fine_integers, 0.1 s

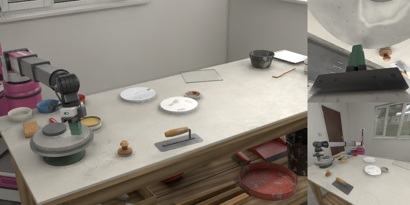R 741 -862 134, 12 -12 -99, 2 99 -12, 0. Camera 1398 -2091 822, -25 88 -39, 97 26 -4
74137,-86175,13387,206,30144,-1817,0

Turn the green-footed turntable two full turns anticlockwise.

74116,-86144,12847,207,30143,-1819,26
